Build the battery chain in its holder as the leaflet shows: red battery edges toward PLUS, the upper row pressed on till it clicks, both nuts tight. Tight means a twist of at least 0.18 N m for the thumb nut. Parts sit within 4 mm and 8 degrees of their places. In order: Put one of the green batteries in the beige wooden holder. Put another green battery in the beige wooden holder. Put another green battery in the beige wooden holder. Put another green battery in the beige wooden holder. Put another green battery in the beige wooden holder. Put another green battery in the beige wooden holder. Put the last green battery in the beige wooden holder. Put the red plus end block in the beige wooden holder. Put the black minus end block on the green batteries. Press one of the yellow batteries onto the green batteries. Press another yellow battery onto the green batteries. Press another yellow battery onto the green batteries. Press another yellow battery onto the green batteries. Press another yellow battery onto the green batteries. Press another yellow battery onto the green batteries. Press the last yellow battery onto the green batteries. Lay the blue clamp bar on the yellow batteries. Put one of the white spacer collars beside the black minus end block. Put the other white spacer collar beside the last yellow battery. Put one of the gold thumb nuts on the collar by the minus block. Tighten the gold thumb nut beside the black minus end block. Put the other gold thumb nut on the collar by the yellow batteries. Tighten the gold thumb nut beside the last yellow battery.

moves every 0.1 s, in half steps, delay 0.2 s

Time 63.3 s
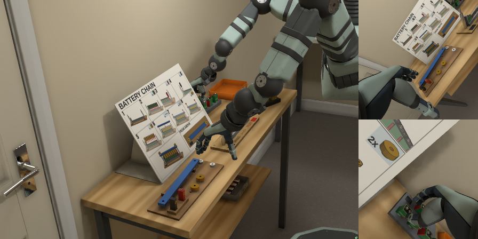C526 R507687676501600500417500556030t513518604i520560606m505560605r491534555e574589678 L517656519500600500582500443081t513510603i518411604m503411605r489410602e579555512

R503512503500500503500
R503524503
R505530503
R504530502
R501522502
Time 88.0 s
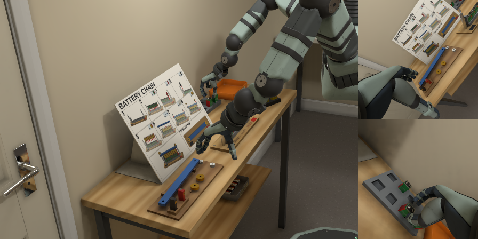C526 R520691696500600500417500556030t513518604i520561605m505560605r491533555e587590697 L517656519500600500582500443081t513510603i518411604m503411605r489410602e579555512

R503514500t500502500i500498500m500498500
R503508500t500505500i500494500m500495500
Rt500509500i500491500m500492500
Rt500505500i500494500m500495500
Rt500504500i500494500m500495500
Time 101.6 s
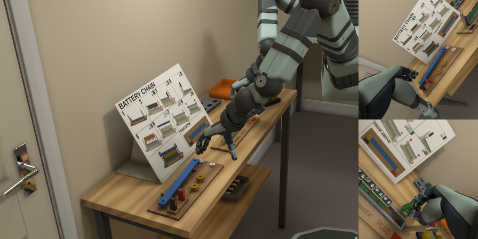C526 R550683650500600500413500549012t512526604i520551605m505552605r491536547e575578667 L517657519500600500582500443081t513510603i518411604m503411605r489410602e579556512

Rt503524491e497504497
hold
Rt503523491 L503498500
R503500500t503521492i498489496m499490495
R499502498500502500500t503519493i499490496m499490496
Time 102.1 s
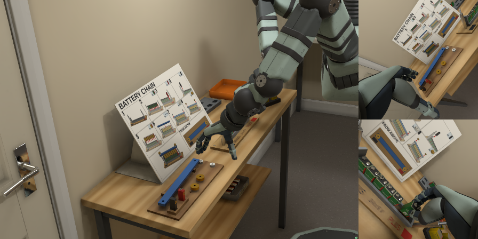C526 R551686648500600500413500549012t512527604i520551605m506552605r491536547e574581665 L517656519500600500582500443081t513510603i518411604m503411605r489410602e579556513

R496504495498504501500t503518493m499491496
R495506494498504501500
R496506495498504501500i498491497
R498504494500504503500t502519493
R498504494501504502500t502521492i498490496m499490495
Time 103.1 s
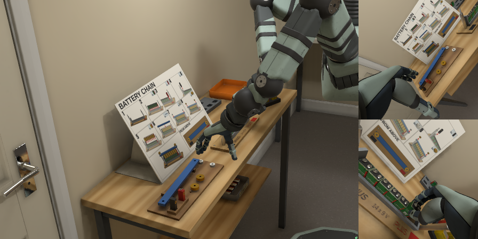C526 R549690646499600500416499554012t513526604i519551605m505551605r491536547e572584661 L517656519500600500582500443081t513510603i518411604m503411605r489410602e579556512

R501510502
R503510500
R503510500
R501508502t503521492i498489496
R501506502
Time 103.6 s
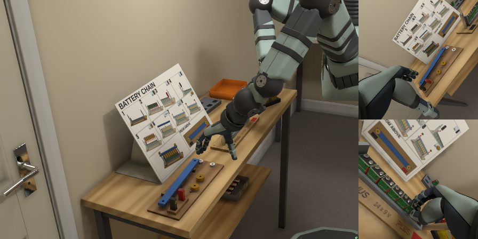C526 R549693646499600500416499554012t513526604i520551605m505551605r491536547e570587660 L517656519500600500582500443081t513510603i518411604m503411605r489410602e579556512

hold
Rt503520492i498490496m500491496
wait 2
Rt502513496i499494498m500494498
Rt500503500i500499500m500499500
Rt500499500i500501500m499500500
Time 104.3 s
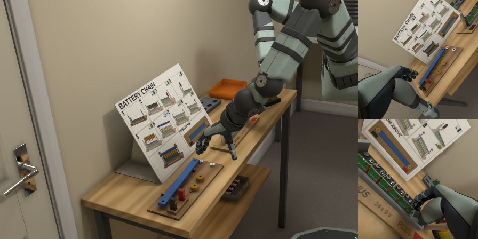C526 R549694646499600500416499554014t512524604i520551606m505552605r491536547e570588660 L517656519500600500582500443081t513510603i518411604m503411605r489410602e579556512

Rm499501500
Ri500501500
Rt501500500i500501500m500501500
Rt500497500i500504500m500504500
R504496502t500494500i500507500m501506500r500499503
R504478502r500498505
R500458503t500498500i500504500r500498506
R487450516
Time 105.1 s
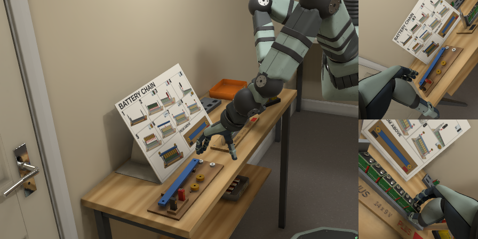C526 R549693646499600500416499554025t512520604i520557605m505557605r491535549e570588660 L517657519500600500582500443081t513510603i518411604m503411605r489410602e579556512

R472454536m500501500r500500503
R450472559
R431490577499502498500t500499500i500501500m500502500
R423500586
R420502589e516524564
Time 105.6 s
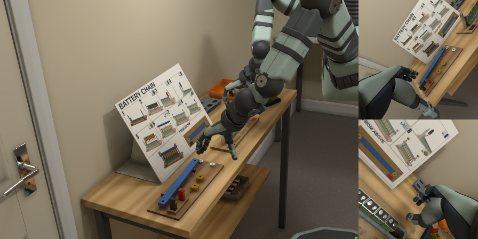C526 R540683655499600500416499554028t512519604i520560605m505560605r491534555e576578670 L517656519500600500582500443081t513510603i518411604m503411605r489410602e579556512

R422500587500502500500r500500501
R423500586
R427500581
R434500574500500500500
R444502564
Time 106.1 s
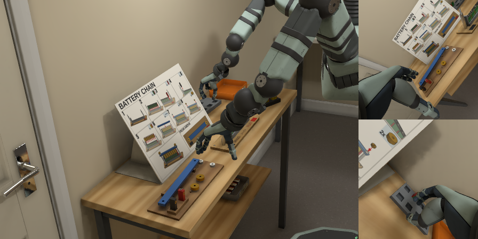C526 R517684679500600499417500555030t512518604i520560605m506561605r491534556e581583685 L517656519500600500582500443081t513510603i518411604m503411605r489410602e579555512

R455504552
R471512534
R484516521
R495510509
R498502504501502502500
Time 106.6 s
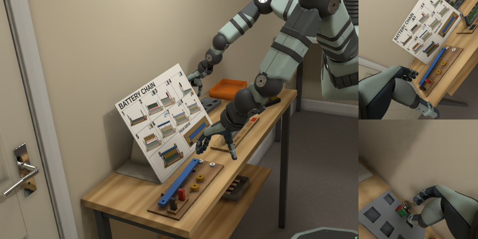C526 R504687693501600499417501555029t512518604i520560605m505560605r491534556e578592687 L517656519500600500582500443081t513510603i518411604m503411605r489410602e579555512

hold
hold
R500512500m500503500
R500526500m500504501
R500532500m500504501
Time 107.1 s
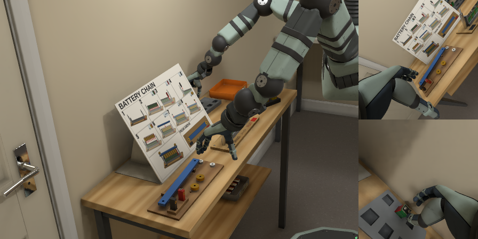C526 R503687693500600500417500556028t512518604i520560605m505558605r491534556e578593686 L517656519500600500582500443081t513510603i518411604m503411605r489410602e579556512

R500530500m500504501
R501524502m500504500
R500516503t501501500i500498500m500499500
R500508503t501505500i500494500m500495500
R501504502t500508500i500491500m500495500
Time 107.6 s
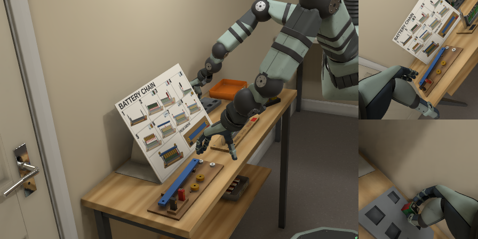C526 R503695693500600500417500556029t512518604i520560605m505559605r491534556e576599685 L517656519500600500582500443081t513510603i518411604m503411605r489410602e579556512

Rt500510500i500494500m500495500
R503500500t500504500i500495500m500494500
Rt500499500i500498500m500499500
R503496500t502513495i499492497m500494497r500500499
R503484500t503527488i498486494m499489493r500500497
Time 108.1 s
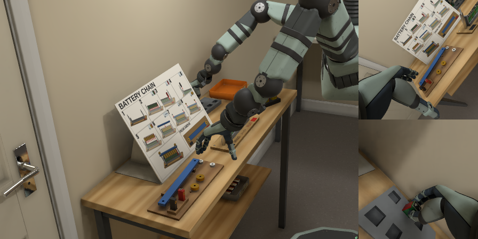C526 R503696693500600500417500556015t512525605i520552606m505553606r491534556e575599685 L517656519500600500582500443081t513510603i518411604m503411605r489410602e579555512

R504468499t504531485i497485493m499486493
R516456492500492500500i497484493r500500498
R527452483500482500500t504531485i497482493m500485493r500500498
R537458475500464500500t504530485r500500498e537456532
R543470470500448500500t504528486i497484493m499486493r500500498e543462540
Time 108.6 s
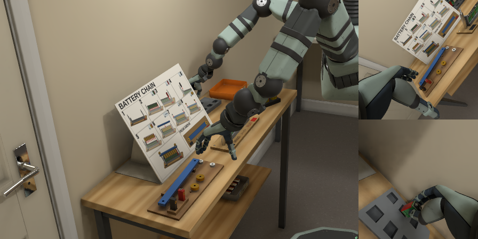C526 R506687691500600500414500550011t513527604i521551605m505552605r491534552e579591688 L517656519500600500582500443081t513510603i518411604m503411605r489410602e579555512

R544478472500442500500t504526488i496487494m498487494r500500498e543472540
R540482473499440498500t504522491i496489495m498489495r500501498e540480537
R535484474499440498500t504520492i497489496m499490496r500501498
R534484475500440500500i498489496r500501498
R532484476500440500500t503520493m500491496r500501498
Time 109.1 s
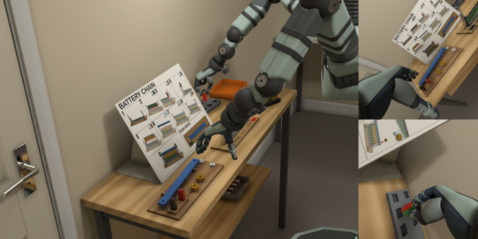C526 R516681684500600500400500504012t512527604i520551605m505552605r491535549e589583696 L517656519500600500582500443081t513510603i518411604m503411605r489410602e579556512

R532484479500442500500t503519493
R532484479499442498500r500501499
R529484479499440498500
R528486480500440500500
R529486479500442500500t503521492i498488496
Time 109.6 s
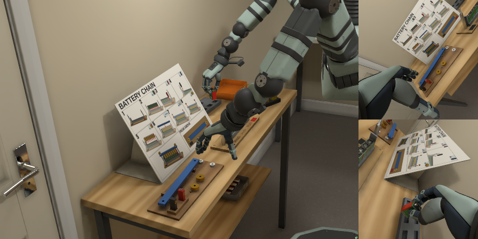C526 R525677677500600500417500444012t513527604i520551605m505552605r491536547e596580701 L517656519500600500582500443081t513510603i518411604m503411605r489410602e579556512

R529486479500442500500
R528486480500440500500
R528486480502440499500
R529486479502442499500
R529484479500442500500e485498484
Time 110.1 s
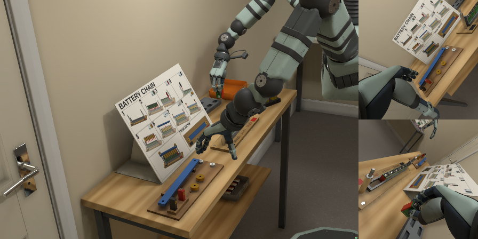C526 R531673672500600500455500410012t513527604i521551605m505552605r491536547e595579699 L517656519500600500582500443081t513510603i518411604m503411605r489410602e579556512

R529484479500442500500t503520492
R530484480500442500500
R530484480500442500500
R531484477502442499500
R531484475502440499500
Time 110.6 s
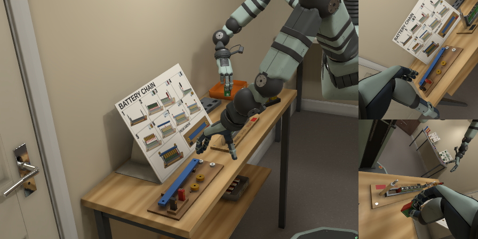C526 R540669666499600500516500401012t513527604i521551605m505552605r491536547e589576691 L517656519500600500582500443081t513510603i518411604m503411605r489410602e579555512

R534484475500440500500
R535486474500442500500
R540492473502442499500
R541504471502442499500
R529532479500448500500
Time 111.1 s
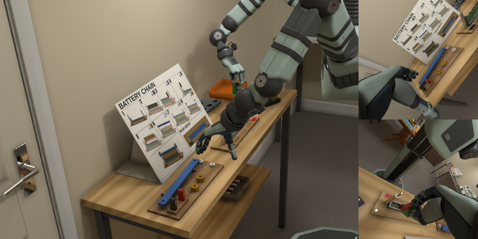C526 R548666659499600500563500422012t513527604i521551605m505552605r491536547e585571680 L517656519500600500582500443081t513510603i518411604m503411605r489410602e579555512

R517560489500456500500
R507570496500474500500
R503568500
R503554503
R504538502
